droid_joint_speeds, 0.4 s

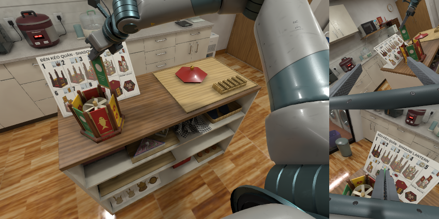R joints 118 34 -111 107 -111 41 57, 738 -50 322, 66 43 -62, 54 -84 -1, 3. L joints -3 40 54 119 -69 78 -53, 464 475 292, 75 -66 -7, -64 -70 -31, 128. Torso joints 723. Base. Head -28 45. Camera 126 -36 581, 63 -33 -70, -46 -89 0

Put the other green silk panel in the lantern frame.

[-0.13, 0.01, -0.03, 0.06, -0.27, -0.02, 0.17, 1.00, 0.00, 0.00, 0.00, 0.00, 0.00, 0.00, 0.00, 0.00, -0.002, 0.000, 0.000, 0.000, 0.00, 0.00]
